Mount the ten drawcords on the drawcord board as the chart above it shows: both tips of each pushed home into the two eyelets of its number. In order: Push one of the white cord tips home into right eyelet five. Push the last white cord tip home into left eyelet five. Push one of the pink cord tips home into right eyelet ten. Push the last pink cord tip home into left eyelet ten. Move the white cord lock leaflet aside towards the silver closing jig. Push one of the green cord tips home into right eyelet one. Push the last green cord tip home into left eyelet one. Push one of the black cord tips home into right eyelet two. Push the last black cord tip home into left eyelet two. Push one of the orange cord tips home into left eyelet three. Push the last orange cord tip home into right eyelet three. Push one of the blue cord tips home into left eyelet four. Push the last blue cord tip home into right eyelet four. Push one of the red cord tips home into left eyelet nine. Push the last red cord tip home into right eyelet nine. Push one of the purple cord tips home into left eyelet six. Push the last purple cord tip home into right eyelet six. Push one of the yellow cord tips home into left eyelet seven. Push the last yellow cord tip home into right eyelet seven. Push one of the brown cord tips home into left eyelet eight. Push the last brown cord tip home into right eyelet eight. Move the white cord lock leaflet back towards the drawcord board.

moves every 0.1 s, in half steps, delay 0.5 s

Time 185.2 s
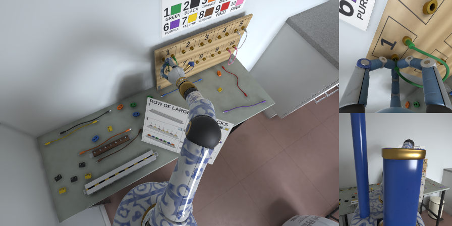C566 R501686398452517586508598485006t500491632i510506632m490506632e528620284

R488500516
hold
hold
Rt500506496i489496494m510496494
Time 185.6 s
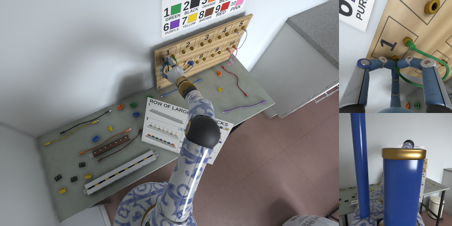C566 R501687399452518586508598485006t500491631i510506631m490506632e527621285

Rt500500499i499500500m501500500
R493498507t500499500i501500500m499500500
R496500503t500498500i501500500m499500500
R500500498t500497501i501501500m498501500
